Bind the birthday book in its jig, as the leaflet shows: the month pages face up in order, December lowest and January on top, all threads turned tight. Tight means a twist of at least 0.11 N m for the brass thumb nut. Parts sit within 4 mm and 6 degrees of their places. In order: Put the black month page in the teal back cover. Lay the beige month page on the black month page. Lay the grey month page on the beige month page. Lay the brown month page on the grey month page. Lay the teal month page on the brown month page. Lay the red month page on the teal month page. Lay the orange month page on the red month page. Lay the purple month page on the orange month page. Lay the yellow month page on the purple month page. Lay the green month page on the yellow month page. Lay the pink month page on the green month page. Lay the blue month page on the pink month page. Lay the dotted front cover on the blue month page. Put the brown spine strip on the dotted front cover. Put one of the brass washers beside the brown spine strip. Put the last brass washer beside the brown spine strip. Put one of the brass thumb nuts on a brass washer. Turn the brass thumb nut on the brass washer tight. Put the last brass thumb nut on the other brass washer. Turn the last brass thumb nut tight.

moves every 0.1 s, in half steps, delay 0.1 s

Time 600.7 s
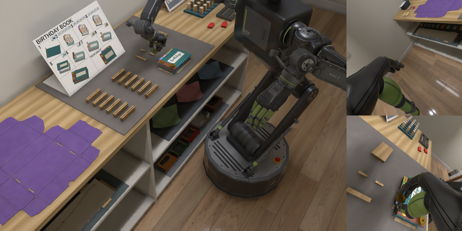C547 R480778620499600501568500574017t516532624i523565625m506563625r490543556l478542551e495706660 L574726459500600500585500552096t515512623i521394624m504394625r487393622l472396602e664709471

R528520467498524499500
R515510486
Ri500494499m499494497
R502498501497500497500
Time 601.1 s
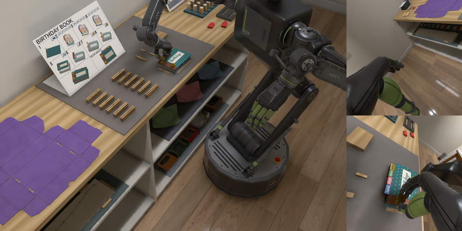C547 R484781614499600501578500563017t516532624i523565625m506563625r490543556l478542551e495708658 L574725459500600500585500552096t515512623i521394624m504394625r487393622l472396602e664709471

hold
hold
R499506504
R498512506
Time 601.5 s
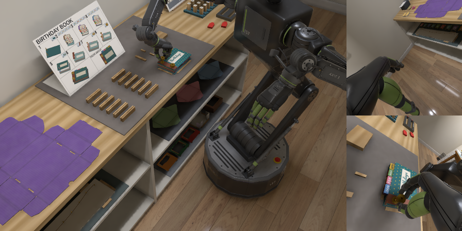C547 R485781614500600500577500563016t515532624i524565625m506562625r490543556l478542551e495708658 L574725459500600500585500552096t515512623i521394624m504394625r487393622l472396602e664709471

R501512504
R501508502
R499506502
R500506500
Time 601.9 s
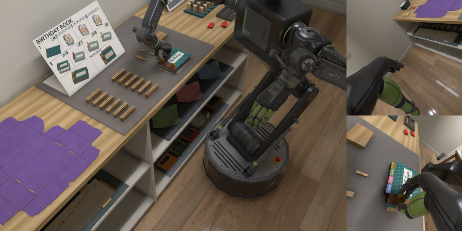C547 R484784614500600500578500563016t515532624i524565625m506562625r490543556l478542551e495709658 L574725459500600500585500552096t515512623i521394624m504394625r487393622l472396602e664709471

hold
hold
hold
R501500502
R501502502499508502500
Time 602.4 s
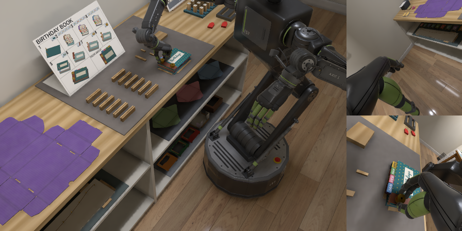C547 R484785614500600500578500563016t516532624i524565625m506562625r490543556l478542551e495709658 L574725459500600500585500552096t515512623i521394624m504394625r487393622l472396602e664709471

R501502502499546502500t500511497m500496499
R501502502500588500500
R501500504501608498500e518506551
R501500504498612499500
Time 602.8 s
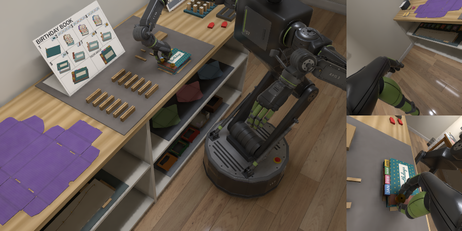C547 R484785614499600500594501534016t515532624i525564625m506561625r490543556l478542551e496711662 L574726459500600500585500552096t515512623i521394624m504394625r487393622l472396602e664709471

R503500503498612499500
R505500504498612499500
R505500504498612499500
R504500501498612499500t504512497
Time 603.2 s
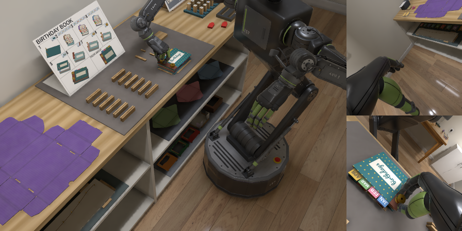C547 R484785615499600500583501445016t513531624i524563625m505561625r490543556l478542551e506712682 L574725459500600500585500552096t515512623i521394624m504394625r487393622l472396602e664708472

R504500501498612499500
R506498502498610499500
R506498502498596499500
R506500500500582500500
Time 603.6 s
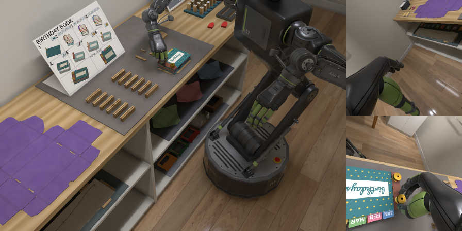C547 R484785615500600501517501402016t514531624i524564625m505561625r490543556l478542551e519712696 L574725459500600500585500552096t515512623i521394624m504394625r487393622l472396602e664708471

R504500499500572500500
R505498497498546501500
hold
Rt505512497i498495498
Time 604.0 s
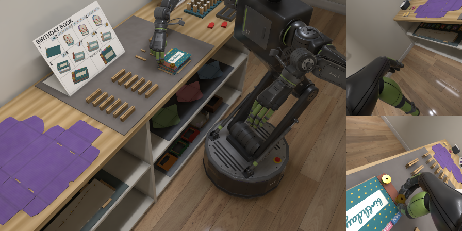C547 R484785615500600501477500403016t514531624i524564625m505562625r490543556l478542551e524712700 L574725459500600500585500552096t515512623i521394624m504394625r487393622l472396602e664708471

hold
Rt504510497i499496498m501498499
Rt501504499i500498500m500499500
Rt499499500i501501500m500501500
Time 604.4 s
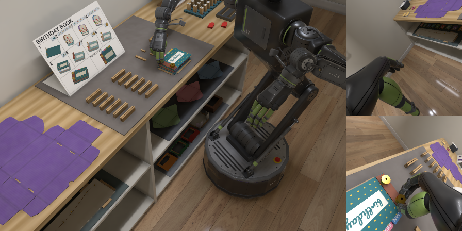C547 R484785615499600500476500403017t514531625i524564625m506562625r490543556l478542551e524712700 L574725459500600500585500552096t515512623i521394624m504394625r487393622l472396602e664708471

Rt499497500i501503501m499503500
Rt500496500i500505500m500505500
Rt501492499i500506500m500508500r500498503l500499501
Rt502493499r500498506l501498505
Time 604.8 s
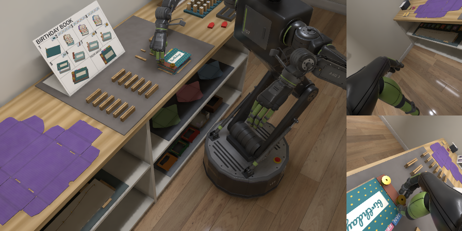C547 R484785615500600500476500403024t513527625i524567625m505565625r490543556l478542551e524712700 L574725459500600500585500552096t515512623i521394624m504394625r487393622l472396602e664708471

Rt501496500m501504500r500500505l500499504
R500498500500498500500t501500500r500499503l500499503
R502498501500474500500r500500502l500500502
R502494501500446500500r500500502
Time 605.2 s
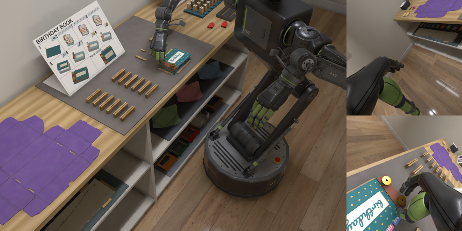C547 R484785615500600500479500402033t515522624i524571625m506571625r490541561l478540555e523712699 L574725459500600500585500552096t515512623i521394624m504394625r487393622l472396602e664708471

R501492498500430500500r500500502
R501494498501414498500r500500502l500500502e448492456 Le500502500
R500498500502398499500r500500502
R498496499500390500500r500500502
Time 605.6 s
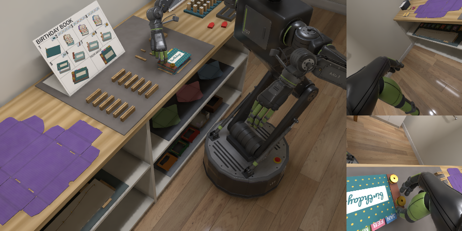C547 R485784615500600500535500407033t515523624i524571625m506571625r490541564l478540557e513711690 L574725459500600500585500552096t515512623i521394624m504394625r487393622l472396602e664708471

R501500498500388500500l501500501
R501500498500388500500r500499501l501500501
R500498500502388501500e446496413
R502500501502388501500
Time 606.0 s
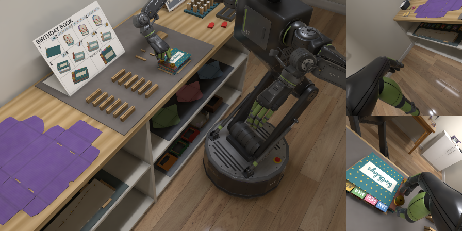C547 R484784614500600499593500464033t515523624i524571625m506571625r490541566l479540559e501711673 L574725459500600500585500552096t515512623i521394624m504394625r487393622l472396602e664708471

R500500500502388501500
R502500501504388501500l500499501e474492432
R502498501503386503500
R499498502501386502500
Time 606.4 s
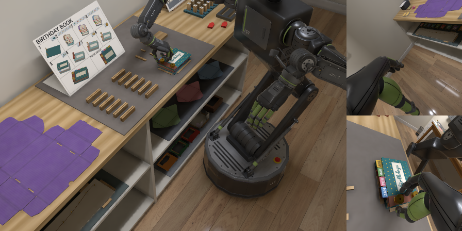C547 R485784614500600499589500545033t515523624i524571625m506571625r490540566l479539559e495709659 L574726459500600500585500552096t515512623i521394624m504394625r487393622l472396602e664708471

R499498502501388502500e491482466
R501498502501388502500
R502498501502388501500
R500498500502390501500
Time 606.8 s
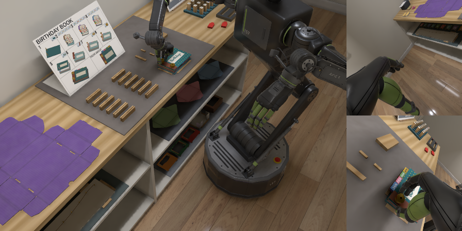C547 R485784614500600500525500597033t515523624i524571625m506571625r490540566l479539560e494706655 L574726459500600500585500552096t515512623i521394624m504394625r487393622l472396602e664708471

R500498500502390501500
R501500502500390500500e511482532
R501500502500390500500
R501498502500390500500
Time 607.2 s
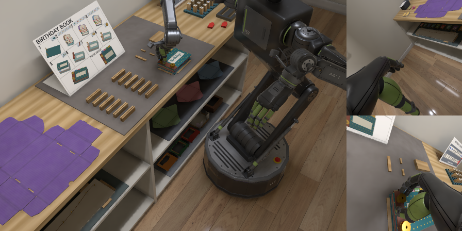C547 R484784614500600500454500589033t515523624i524571625m506571625r490540566l479539560e495704659 L574726459500600500585500552096t515512623i521394624m504394625r487393622l472396602e664708471

R503498503500390500500e543524602
R503498503499388502500e564546623
R500498506499390502500
R498498508499396502500
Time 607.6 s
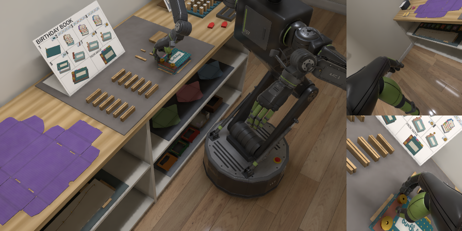C547 R485784614501600500403501525033t515523624i524571625m506571625r490540566l479539560e504707679 L574726459500600500585500552096t515512623i521394624m504394625r487393622l472396602e664708471

R498498506499402502500
R499498504499424502500
R498498501498462501500
hold
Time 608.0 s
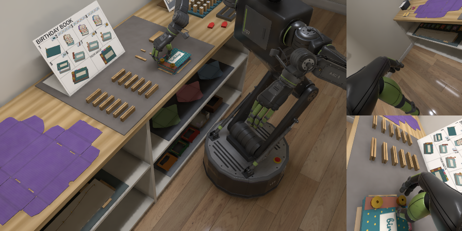C547 R485784614499600500412499453033t515523624i524571625m506571625r490540566l479539560e521711698 L574725459500600500585500552096t515512623i521394624m504394625r487393622l472396602e664708471

hold
hold
hold
hold
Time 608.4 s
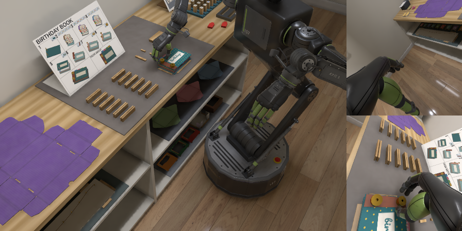C547 R485784614499600500412499452033t515523624i524571625m506571625r490540566l479539560e522712698 L574725459500600500585500552096t515512623i521394624m504394625r487393622l472396602e664708471

R499500504
hold
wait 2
R501500502t500504500i499496500m500495500
R501500504
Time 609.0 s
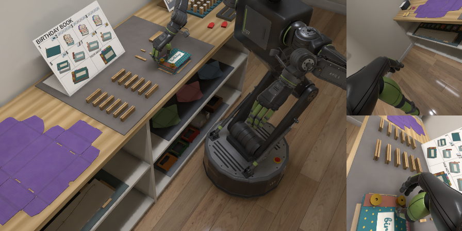C547 R485784615499600500412499452032t515523624i524570625m506570625r490540566l479539560e522712698 L574725459500600500585500552096t515512623i521394624m504394625r487393622l472396602e664708471

Rt500504500m500495500
R501498502501506498500t500503500i500496500m500495500
R502498501501540498500t500503500i500496500m500495500
R501498498500578500500t500503500m500498500e440500449 Le500498500
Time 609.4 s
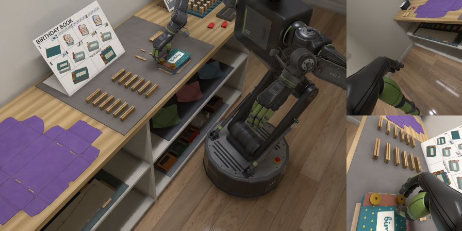C547 R485784615500600500407500463022t515528624i524565625m506565626r490540566l479539560e520711697 L574725459500600500585500552096t515512623i521394624m504394625r487393622l472396602e664708471

R501500498500598500500t500503500i500501500m500500499
R503500497498608499500t500504500
R501498498500612500500t500499500i500501500m500499500e419498391
R501498498502612501500t501504499i500497499m500496499l500501499
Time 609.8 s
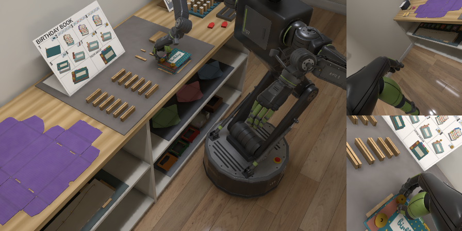C547 R485784615501600499408501539021t515530624i524566625m506566625r490540566l479539560e504712678 L574725459500600500585500552096t515512623i521394624m504394625r487393622l472396602e664708471

R500498500502612501500t501508498i499494499m500493498r500500497l501500497
R502500499501612498500t501512497i499493499m499492497e462494416
R502500499501612498500r500500497l501501497e470468425 Le500498500
R502498501500614500500r500500497l501501497e480464438
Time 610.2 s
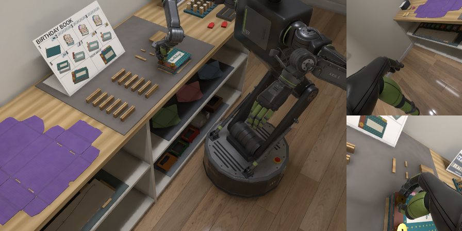C547 R484784615500600500467500594017t515532624i524564625m506564625r490540563l479539557e496710661 L574725459500600500585500552096t515512623i521394624m504394625r487393622l472396602e664708471

R502500501500614500500i499493498m500493498r500500497e488484461
R502500501499612498500r500500497l500500498
R501500502499610498500r500500497l500500498
R501500502498610499500e504514516
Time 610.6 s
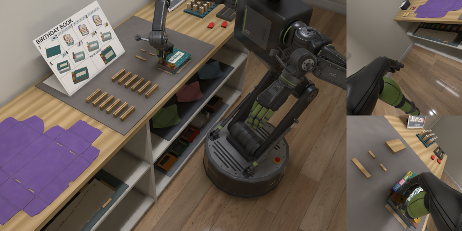C547 R484784615500600500549500587016t515532624i524564625m506563625r490540560l479540554e494709656 L574725459500600500585500552096t515512623i521394624m504394625r487393622l472396602e664708471

R502500501498612499500m500495498r500501497l500501498
R501500502498612499500
R501500502498610499500
R503500503500610500500
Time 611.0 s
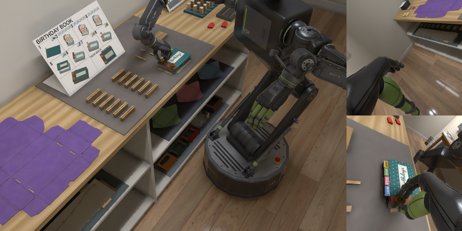C547 R484784615500600500598500521016t515531624i524564625m506562625r490541557l479541552e497712665 L574725459500600500585500552096t515512623i521394624m504394625r487393622l472396602e664708472

R503500503500612500500i499494498r499501499l500501499
R503500503498612501500
R503500503498610501500
R501500502498610501500m500496499r500502499
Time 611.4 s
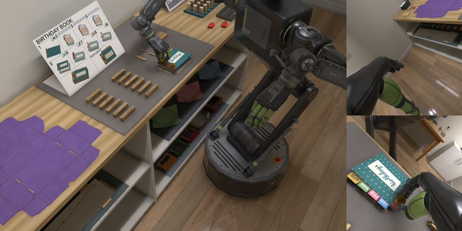C547 R484784615500600500581500441016t514531624i524563625m506562625r490542556l478542551e506713681 L574725459500600500585500552096t515512623i521394624m504394625r487393622l472396602e664708472

R501500502499612502500
R503500503499612502500
R504500501498598501500
R502500501498582501500
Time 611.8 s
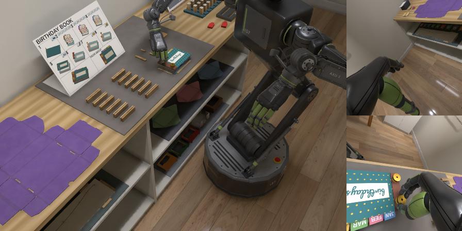C547 R484784615500600500514500401016t514531624i524563625m506563625r490543556l478542551e519712696 L574725459500600500585500552096t515512623i521394624m504394625r487393622l472396602e664708472

R501502502500574500500
R502500501500554500500
Rt502509497i499495499
R500500500500506500500t503511497m500495498
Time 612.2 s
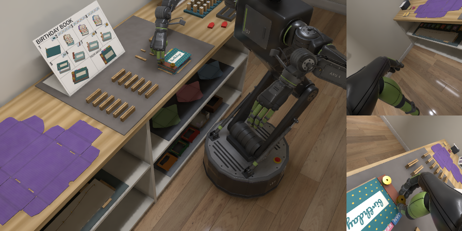C547 R485784615500600500476500403016t514531624i524563625m506563626r490543556l478542551e524712700 L574725459500600500585500552096t515512623i521394624m504394625r487393622l472396602e664708472

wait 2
Rt502510497
Rt501505499i499497499m500498499
Rt500499500i500501500m500501500
Rt500498500i500503500m500502500
Rt500496500i500505500m500504500
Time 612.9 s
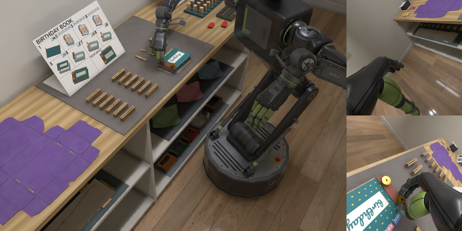C547 R484784615500600500475500403019t514530624i524564625m506564625r490543556l478542551e525712700 L574725459500600500585500552096t515512623i521394624m504394625r487393622l472396602e664708472

Rt500493500i500507500m500508500r500498502l500499502
Rt501493500i500505500r500499504l501497503
Rt501496500m500504500r500498507l501498505
Rr500499506l500499503
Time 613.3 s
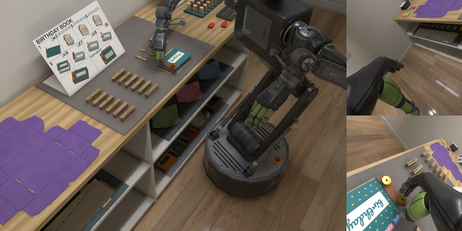C547 R485784615500600500475500403032t514523624i524571625m506571625r490542558l478540553e524712700 L574725459500600500585500552096t515512623i521394624m504394625r487393622l472396602e664708472

R501498502500480500500r500500504l500500502
R501500502500452500500r500500502l500500502
R500500500500434500500r500500502
R499498498500420500500
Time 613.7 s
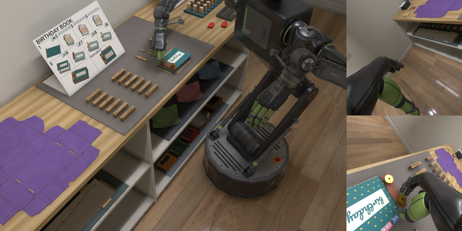C547 R485784616500600501492501400033t515523624i524571625m506571625r490541563l478539556e523712699 L574725459500600500585500552096t515512623i521394624m504394625r487393622l472396602e664708472

R499498498500402500500r500500502l500500502e438500447
R499498498500390500500r500499501
R498496499500388500500
R500498500501388498500l501500501e437498417
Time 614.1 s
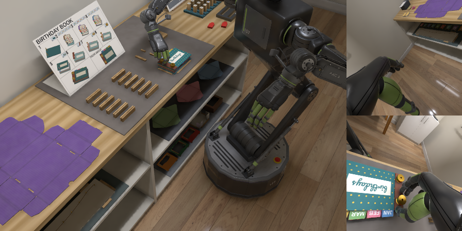C547 R484784615499600500566500425033t515523624i524571625m506571625r490540566l478539559e508713684 L574725459500600500585500552096t515512623i521394624m504394625r487393622l472396602e664708472

R502500501502388501500
R500498500502388501500
R500498500502388501500
R500500500501388502500
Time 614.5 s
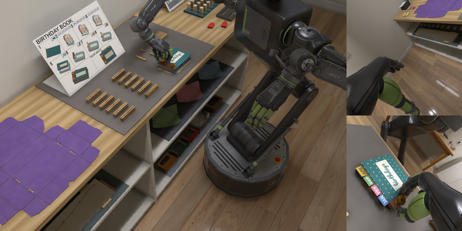C547 R484784615501600499600499499033t515523624i524571625m506571625r490540566l479539559e498713667 L574725459500600500585500552096t515512623i521394624m504394625r487393622l472396602e664708471

R502500501501388502500
R502498501503388503500e482484453
R500498500503388503500
R500498500501388502500
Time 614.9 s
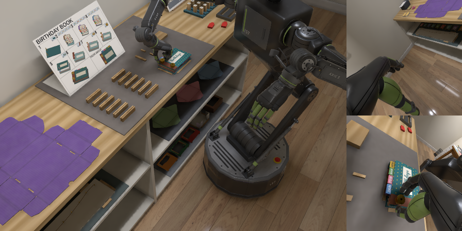C547 R484784615500600500568500574033t515523624i524571625m506571625r490540566l479539559e494710657 L574725459500600500585500552096t515512623i521394624m504394625r487393622l472396602e664708471

R501498502502388501500
R501498502502388501500
R500498500500390500500e505480518
R501500502500390500500
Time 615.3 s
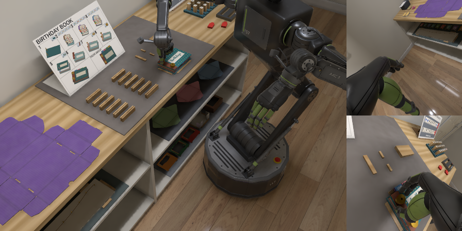C547 R485784615500600500489500599033t515523624i524571625m506571625r490540566l479539559e495707658 L574725459500600500585500552096t515512623i521394624m504394625r487393622l472396602e664708471

R501498502499390502500
R501498502499390502500
R501498502500390500500
R501500502500388500500e557518604
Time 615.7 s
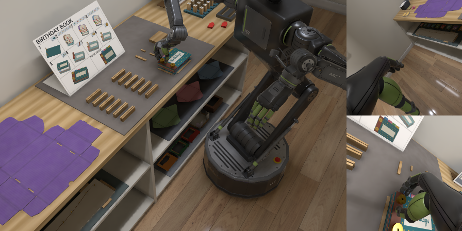C547 R485784615500600500419500559033t515523624i524571625m506571625r490540566l479539559e500706672 L574725459500600500585500552096t515512623i521394624m504394625r487393622l472396602e664708471

R501498504499388502500
R500498506501394502500
R499498504499402502500
R499498504500414500500
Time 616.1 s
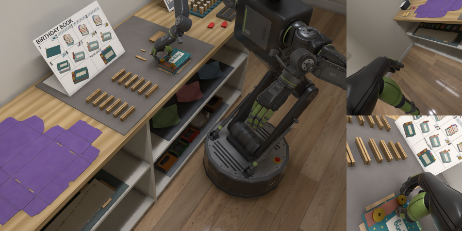C547 R485784615500600501402500481033t515523624i524571625m506571625r490540566l479539559e517710694 L574725459500600500585500552096t515512623i521394624m504394625r487393622l472396602e664708471

R497498503498450501500
R498498501498484501500
hold
hold
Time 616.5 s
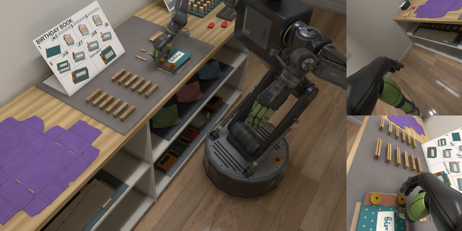C547 R485784615499600500413499451033t515523624i524571625m506571625r490540566l479539559e522712699 L574725459500600500585500552096t515512623i521394624m504394625r487393622l472396602e664708471

Rt500504500i500496500m500495500
hold
Ri500496500m500495500
Rt500503500i500495500m500494499
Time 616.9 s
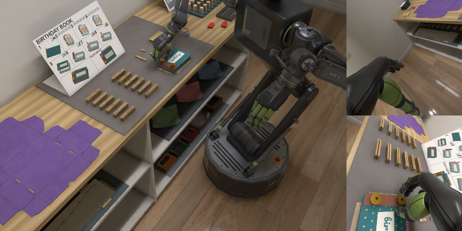C547 R485784615499600500412499452027t515525624i524568625m506568626r490540566l479539559e522712699 L574725459500600500585500552096t515512623i521394624m504394625r487393622l472396602e664708471

Rt500503500
Ri500495500m500495500
Rt500503500i500495500m500501500
Rt500503500i499500500m500501500
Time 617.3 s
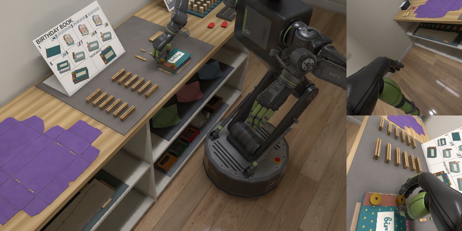C547 R485784615499600500412499452019t515529624i524563626m506563625r490540566l479539559e522712699 L574725459500600500585500552096t515512623i521394624m504394625r487393622l472396602e664708471

Ri499499499m500498499
Rt501507498i499496498m500495498r500501498l500500498
R499500502500510500500t501505499m500496499r500500497
R500500500501544498500t501506498m500496499l501500497e470500475 Le502500501
R501500498501578498500t501507498i499495499m500496499r500500497
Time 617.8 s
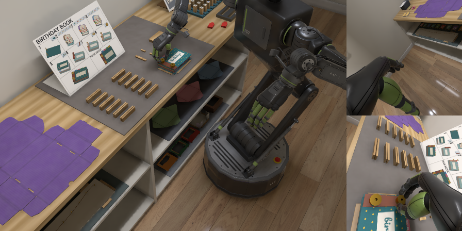C547 R485784615500600500406500465018t515530624i524563625m506563625r490540563l479539557e520712696 L574725459500600500585500552096t515512623i521394624m504394625r487393622l472396602e664708471

R501500496498600499500t501508498i499494499m500495499r500500497l501501498
R501498496498608501500t502509498m500494498l500500498
R503500497500612500500t502511497i499494498r500500497l500500498e422504394
R501500498500612500500t503511497i499494498m499493497l500500498
